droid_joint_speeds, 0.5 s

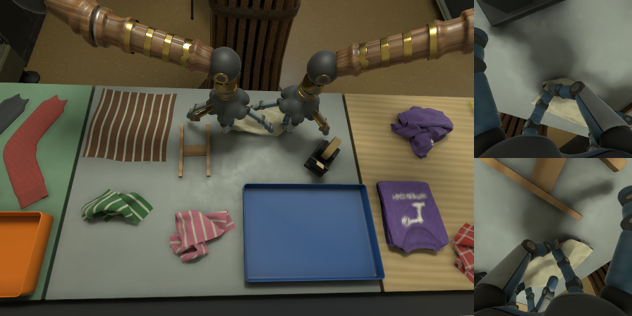R joints 49 63 -121 118 51 -73 -87, 462 -95 44, 0 9 -100, -98 21 2, 0, tips 0 -7 177, 140 0 161, -1 12 179, -140 0 161. L joints 32 84 -136 119 56 -50 -92, 451 101 40, 0 -8 -100, 98 -21 1, 0, tips 0 7 177, 140 0 161, -1 -12 178, -140 0 161. Torso joints 479. Base. Camera 890 -125 800, -37 7 -93, 1 100 7

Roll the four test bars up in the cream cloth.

[-0.01, -0.01, -0.01, -0.05, 0.00, 0.03, -0.02, 1.00, 0.000, 0.000, 0.000, 0.000, 0.000, 0.000, 0.000, 0.000, 0.000, 0.000, 0.000, 0.000, 0.03, -0.06, 0.03, -0.07, 0.01, -0.03, -0.08, 1.00, 0.000, 0.000, 0.000, 0.000, 0.000, 0.000, 0.000, 0.000, 0.000, 0.000, 0.000, 0.000, 0.000, 0.000, 0.000, 0.000]
